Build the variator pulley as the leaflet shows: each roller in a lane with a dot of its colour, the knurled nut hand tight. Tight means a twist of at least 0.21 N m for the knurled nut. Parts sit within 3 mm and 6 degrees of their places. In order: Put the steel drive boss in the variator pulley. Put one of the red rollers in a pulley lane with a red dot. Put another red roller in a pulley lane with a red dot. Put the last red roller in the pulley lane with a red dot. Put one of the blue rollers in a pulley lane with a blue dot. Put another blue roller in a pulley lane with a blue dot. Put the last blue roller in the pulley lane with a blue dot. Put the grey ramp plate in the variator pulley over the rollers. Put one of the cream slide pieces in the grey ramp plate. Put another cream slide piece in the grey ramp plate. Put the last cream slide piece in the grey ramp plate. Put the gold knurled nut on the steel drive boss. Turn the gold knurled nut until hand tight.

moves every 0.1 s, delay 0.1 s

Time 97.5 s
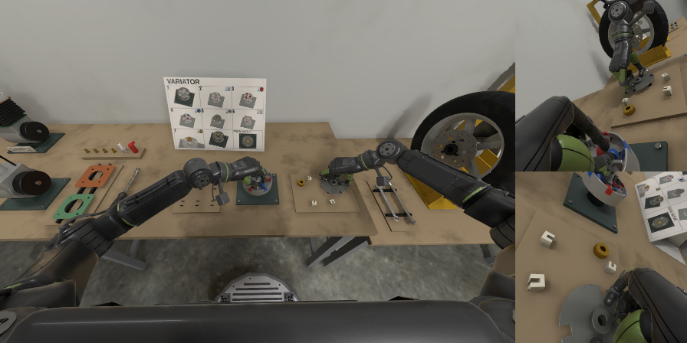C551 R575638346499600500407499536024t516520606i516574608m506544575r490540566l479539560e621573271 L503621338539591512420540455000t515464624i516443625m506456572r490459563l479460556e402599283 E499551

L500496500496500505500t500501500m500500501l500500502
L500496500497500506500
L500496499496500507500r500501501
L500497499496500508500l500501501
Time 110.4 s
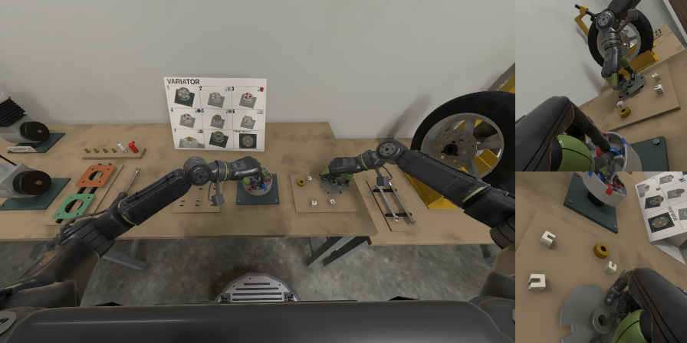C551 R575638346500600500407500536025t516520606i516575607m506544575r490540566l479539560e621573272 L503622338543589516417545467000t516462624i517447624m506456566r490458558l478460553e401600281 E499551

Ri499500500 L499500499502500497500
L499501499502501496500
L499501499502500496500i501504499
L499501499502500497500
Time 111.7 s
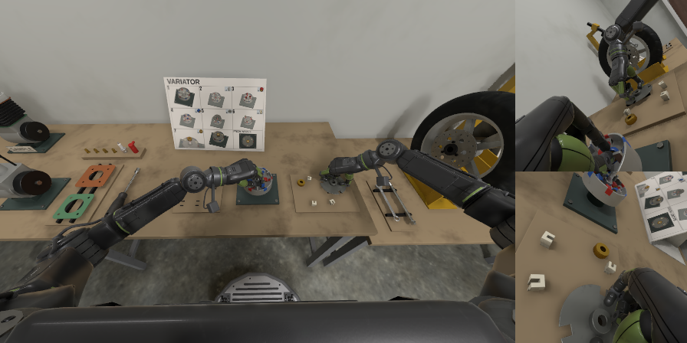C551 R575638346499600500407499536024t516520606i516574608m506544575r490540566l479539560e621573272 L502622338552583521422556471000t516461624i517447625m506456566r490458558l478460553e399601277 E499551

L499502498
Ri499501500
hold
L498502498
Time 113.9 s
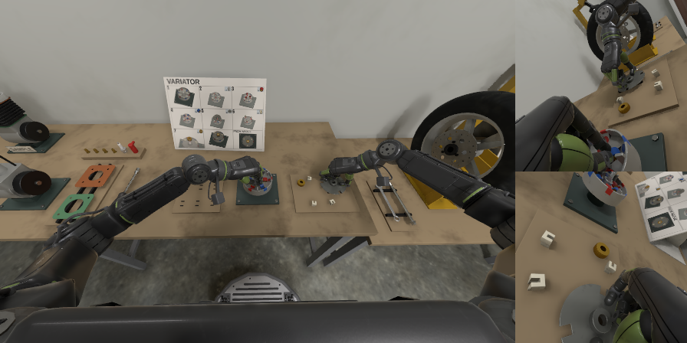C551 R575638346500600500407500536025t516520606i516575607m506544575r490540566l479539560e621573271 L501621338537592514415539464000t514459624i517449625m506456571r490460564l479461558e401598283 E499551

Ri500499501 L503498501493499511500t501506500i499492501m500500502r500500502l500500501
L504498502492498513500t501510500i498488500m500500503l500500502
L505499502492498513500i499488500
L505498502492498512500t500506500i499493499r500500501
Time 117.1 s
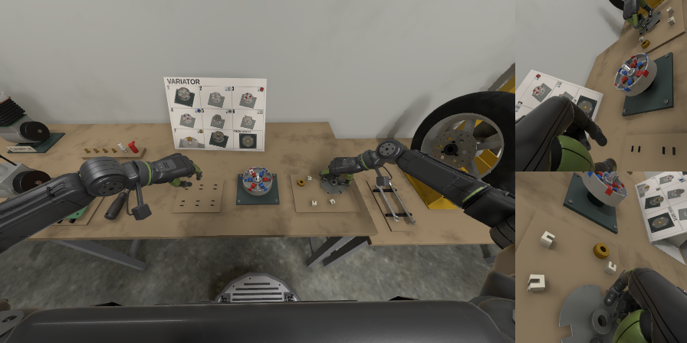C551 R576638346500600500407500536024t516520606i516575608m506544575r490540566l479539560e621573272 L449609332507595531419524446008t515469624i515437625m506456574r490460566l479461560e369569255 E499551

hold
Ri500499500
hold
R500499499
hold
R500498498
hold
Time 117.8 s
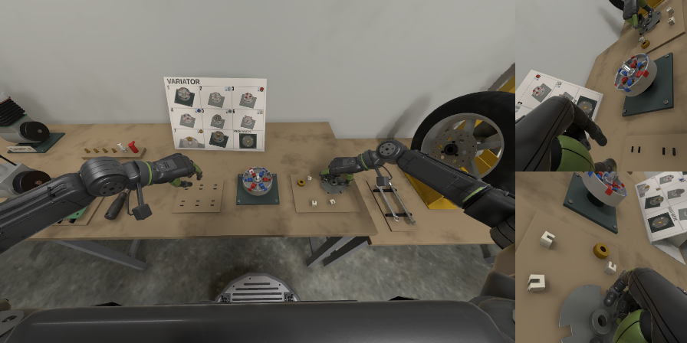C551 R576638346500600500407500536024t516520606i516574608m506544575r490540566l479539560e621573271 L450609332507595531419524446008t515469624i515437625m506456574r490460566l479461560e369569255 E499551

R500499499i500501500
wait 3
R500500500
R500502500
R500503499
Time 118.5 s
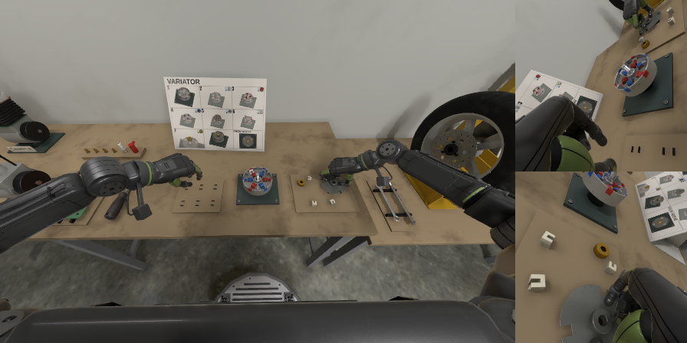C551 R576638346500600500407499536024t516520606i517574607m506544575r490540566l479539560e621573272 L450609332507595531419524446008t515469624i515437625m506456574r490460566l479461560e369569255 E499551

R500499499t501500500
hold
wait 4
Rt500502500i500498501
Rt500504500i500495500
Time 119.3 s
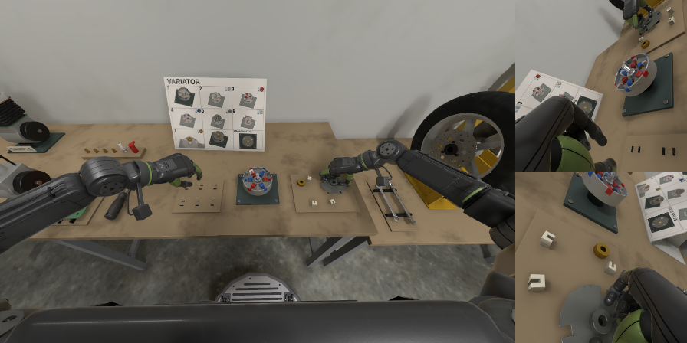C551 R576638346500600500407500536024t517520606i516574607m506544575r490540566l479539560e621573272 L450609332507595531419524446008t515469624i515437625m506456574r490460566l479461560e369569255 E499551

hold
Ri501495500
Rt500503500i500495500
hold
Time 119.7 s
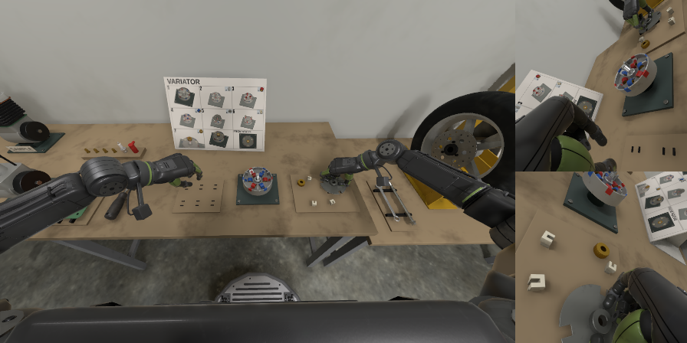C551 R576638346500600500407500536017t517524606i517568607m506544575r490540566l479539560e621573272 L450609332507595531419524446008t515469624i515437625m506456574r490460566l479461560e369569255 E499551

Rt500503500i500495500
R500500499t501503500i501495500
Rt500499500i500499500
R500501499t500502499i500497499m500500498r500500498l500500499
Rt500507497i501494497m500500497r500500497l501500497
Rt501509497i502492496m500500497
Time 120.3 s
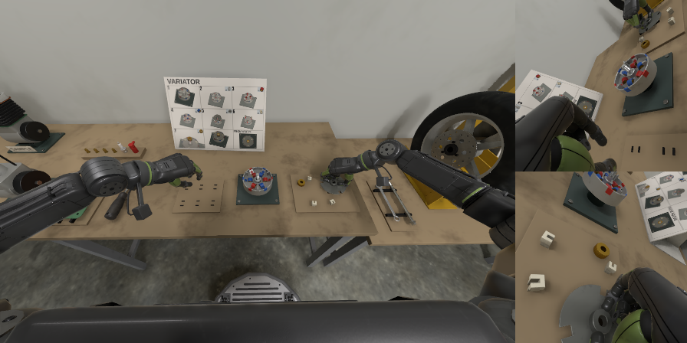C551 R576638346500600500407500536013t517526606i518565607m506544574r490540566l478539559e621573272 L450609332507595531419524446008t515469624i515437625m506456574r490460566l479461560e369569255 E499551

Rm500500497r500500497l501501497
Rt501510497i502489496m500500497r500500497l501500497
Rm500500497r500500497
Rm500500497r500500497l500500498
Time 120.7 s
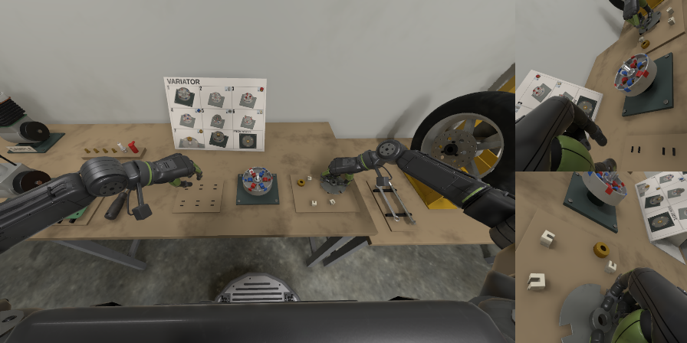C551 R576638346500600500407500536012t517527606i518565608m506544569r490540561l479539555e621573272 L450609332507595531419524446008t515469624i515437625m506456574r490460566l479461560e369569255 E499551

hold
R500499499m500500497r500501497l500500498
R500492499
R499483499m500500497r500501498l500501498
R492472498500501500500
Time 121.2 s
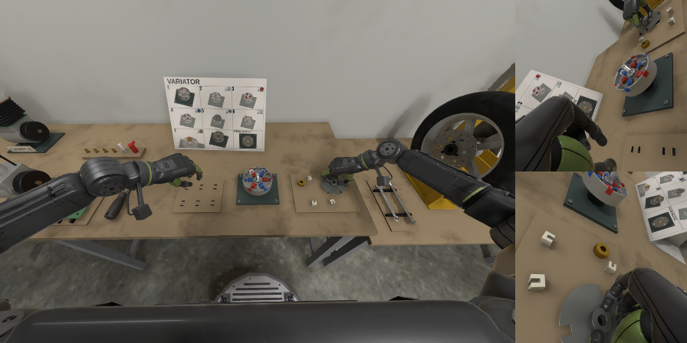C551 R576636346500600500407500536012t517527607i518565608m506544566r490541558l479539553e622572271 L450609332507595531419524446008t515469624i515437625m506456574r490460566l479461560e369569255 E499551

R482466497500502500500m500501498r499501499
R471466498500504500500
R461469498500505500500m500501499r499501499l500501499
R455475497500506500500
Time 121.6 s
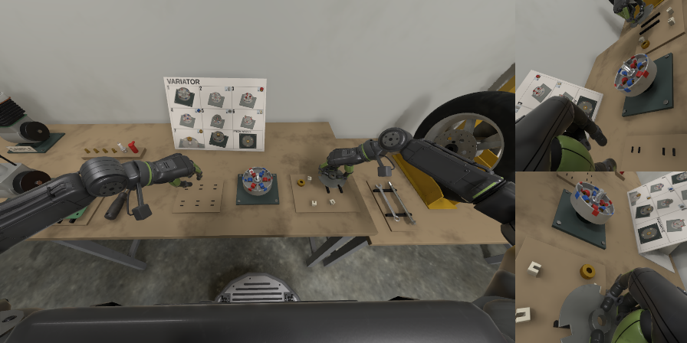C551 R566623346500600500408500540012t517527607i518564608m506545563r490542557l478541552e622568273 L450609332507595531419524446008t515469624i515437625m506456574r490460566l479461560e369569255 E499551

R453479497500506500500
R451484497500507500500r500501499e488498520
R450488496500507501500
R450492496501507501500
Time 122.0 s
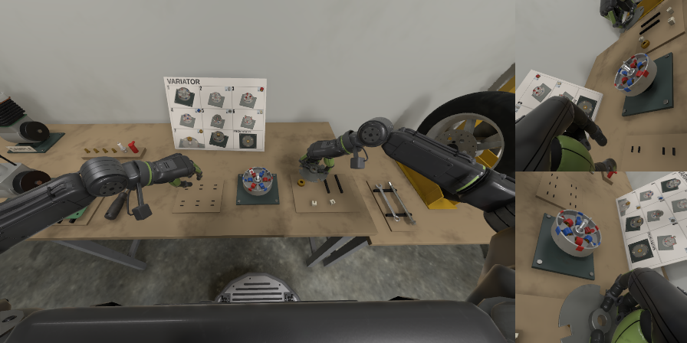C551 R545615345500600500413500549012t517527607i518564608m506545563r490542556l478541551e617568282 L450609332507595531419524446008t515469624i515437625m506456574r490460566l479461560e369569255 E499551

R449497496500507500500
R449500497500507500500
R449501497501507501500
R451502496501507501500
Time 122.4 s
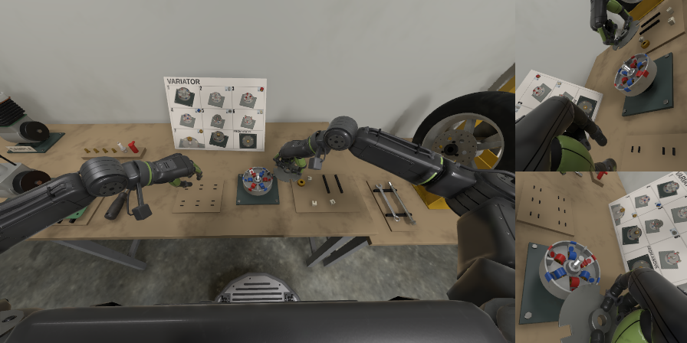C551 R522615345500600500418500558012t517527607i518564608m506545563r490543556l478542551e605572294 L450609332507595531419524446008t515469624i515437625m506456574r490460566l479461560e369569255 E499551

R456503497500507500500
R465502498500505500500e472505517
R476501498500503501500e481502511
R488500498500502501500
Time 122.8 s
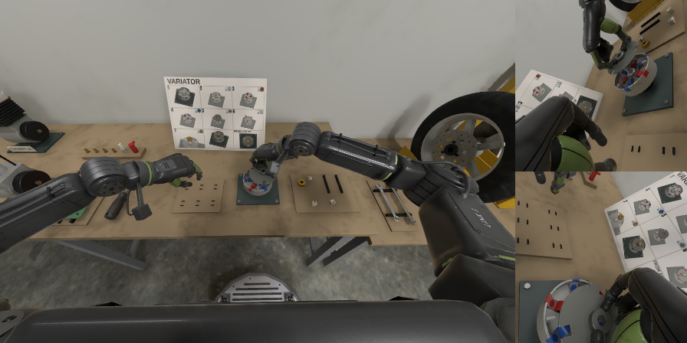C551 R504617344500600500423500564012t517527607i518564608m506545563r490543556l478542551e593575301 L450609332507595531419524446008t515469624i515437625m506456574r490460566l479461560e370569255 E499551

hold
hold
R501499499
hold
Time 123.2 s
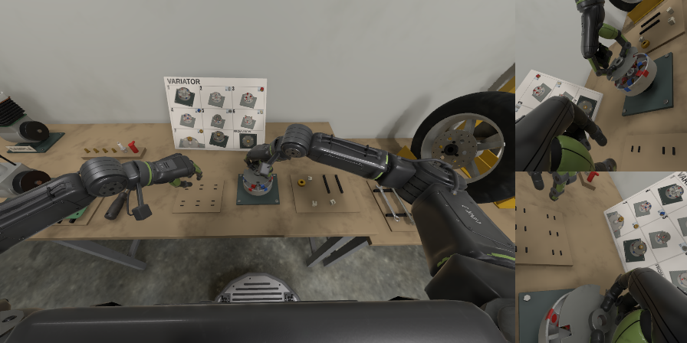C551 R502617344499600500424500565012t517527607i518564608m506545563r490543556l478542551e592575302 L450609332507595531419524446008t515469624i515437625m506456574r490460566l479461560e370569255 E499551

hold
hold
R502498499
hold
hold
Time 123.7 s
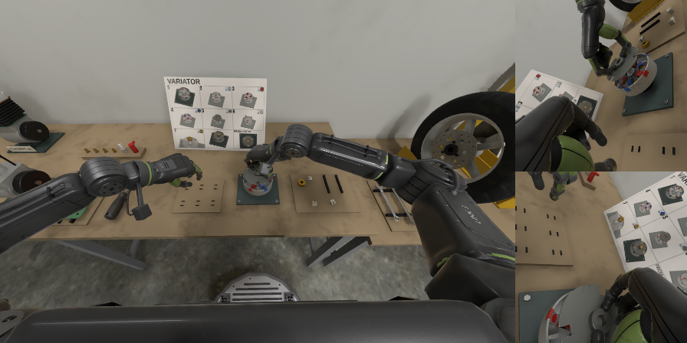C551 R502617344499600500424499565012t517527607i518564608m506545563r490543556l478542551e592575302 L450609332507595531419524446008t515469624i515437625m506456574r490460566l479461560e370569255 E499551

hold
R501499499
R501501499
R501503499
R501503500499501501500
R500502500
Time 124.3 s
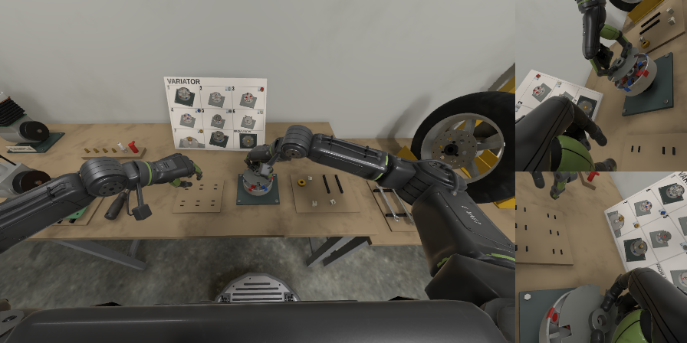C551 R502618344499600500424500565012t517527607i518564608m506545563r490543556l478542551e592576301 L450609332507595531419524446008t515469624i515437625m506456574r490460566l479461560e370569255 E499551

R500502499500500500500
R501503498
R501504499
R501504499
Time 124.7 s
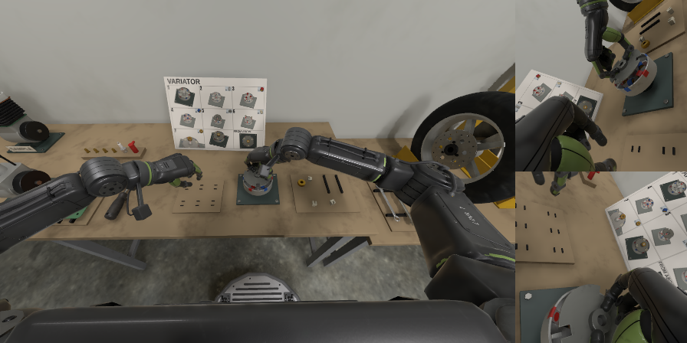C551 R502620344499600499425500566012t517527607i518564608m506545563r490543556l478542551e592577301 L450609332507595531419524446008t515469624i515437625m506456574r490460566l479461560e370569255 E499551

R501504499
R501504499
R501504499
R501504499
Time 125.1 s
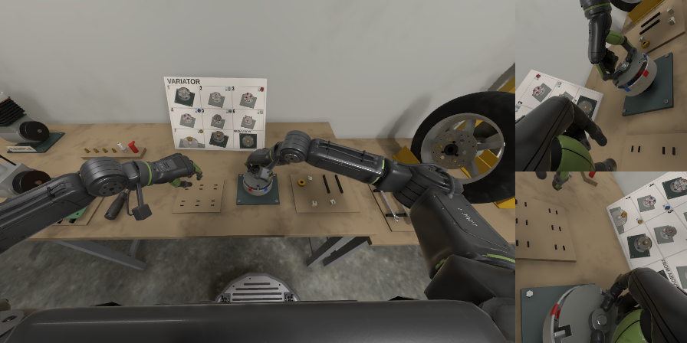C551 R502623344499600499425500566012t517527607i518564608m506545563r490543556l478542551e592578300 L450609332507595531419524446008t515469624i515437625m506456574r490460566l479461560e370569255 E499551

R501504499
R501504499
R501504499
R501503499
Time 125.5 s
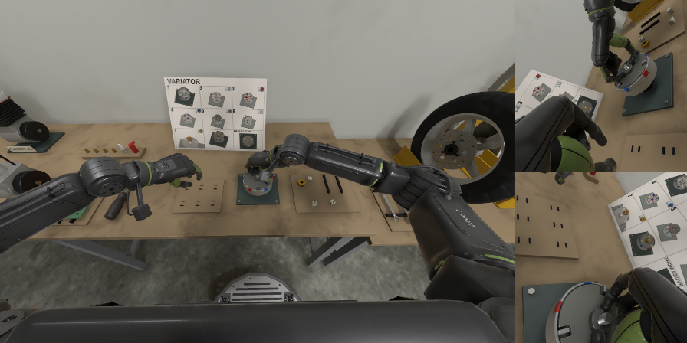C551 R502625344499600499425500566012t517527607i518564608m506545563r490543556l478542551e592580300 L450609332507595531419524446008t515469624i515437625m506456574r490460566l479461560e370569255 E499551

R501503499
hold
R501499499500500500500
hold
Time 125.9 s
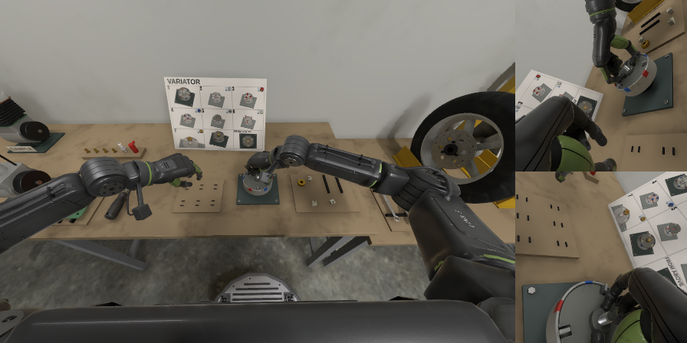C551 R502625345499600500425499566013t517527607i518565608m506545563r490543556l478542551e592580300 L450609332507595531419524446008t515469624i515437625m506456574r490460566l479461560e370569255 E499551

hold
R501499499
hold
hold
Rt501507497i501492497
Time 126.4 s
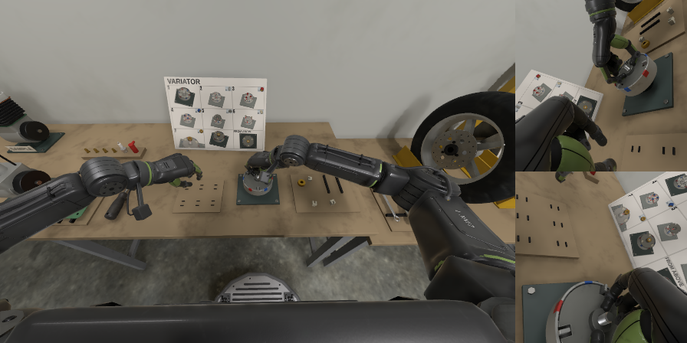C551 R502625344499600499425500566013t517527607i518565608m506545563r490543556l478542551e592580300 L450609332507595531419524446008t515469624i515437625m506456574r490460566l479461560e370569255 E499551

Rt500503499i500497499
Rt500499500i500501500
Rt500496500i500503500
Rt500494501i500505500
Rt499494501i499506499m500499505r500500503l500500503
Rt499498499m500500506r500499504l500499503
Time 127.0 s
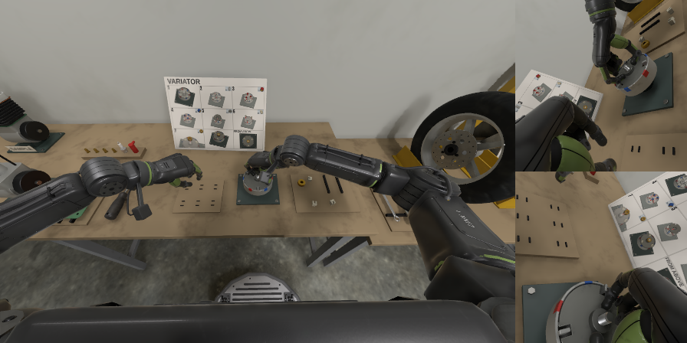C551 R502625344499600500425499566020t517522607i518570608m506545564r490543556l478541551e592580300 L450609332507595531419524446008t515469624i515437625m506456574r490460566l479461560e370569255 E499551

Ri499501500m500500506r500498507l501498506
R501498499t500501499m500500506r500499504l501499504
R501489499i500499500m500499505r500501504l500500503
R502478499500499500500t500501500m500499504r500500502l500500502
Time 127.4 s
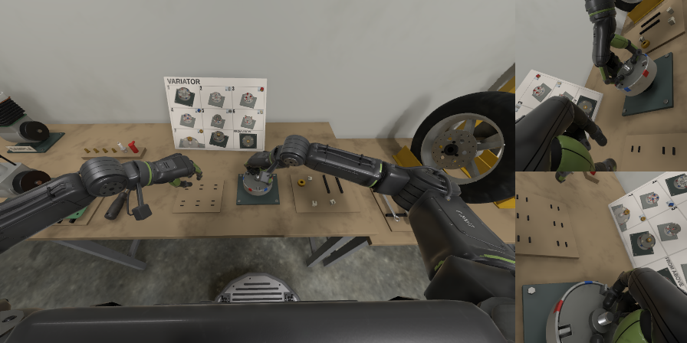C551 R502624344499600499425500566020t517522606i517571608m506544572r490541563l478540557e592579300 L450609332507595531419524446008t515469624i515437625m506456574r490460566l479461560e370569255 E499551

R510473497500496500500r500500502
R520473494500491500500
R534481491500485500500r500499501l501500501
R545491488500480500500r500499501
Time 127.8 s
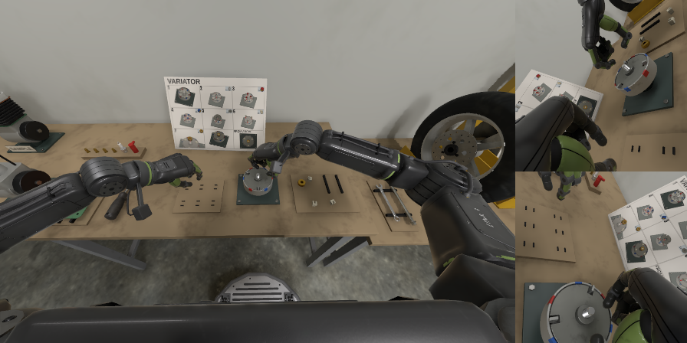C551 R508614343499600500418499558019t517523606i517571608m506543574r490541565l478540558e597574300 L450609332507595531419524446008t515469624i515437625m506456574r490460566l479461560e370569255 E499551

R550495487500478500500l500499501
R550498487500477500500r500500501
R550501488500477500500
R549504488500477499500
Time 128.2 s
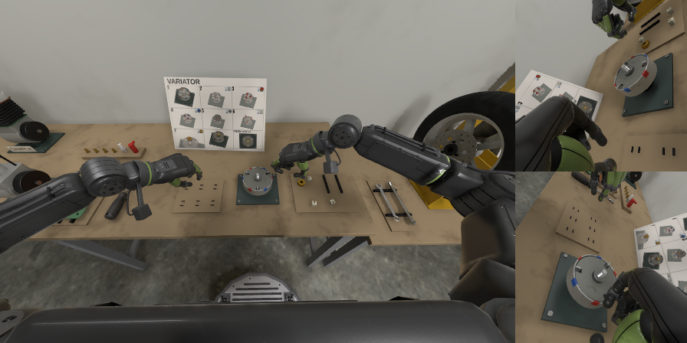C551 R532612336499600500403499524019t517523606i517571608m506543574r490540566l478539560e614569285 L450609332507595531419524446008t515469624i515437625m506456574r490460566l479461560e369569255 E499551

R549508488500477499500l501500500
R547514487499478500500
R545520488499479500500
R542525489500480499500
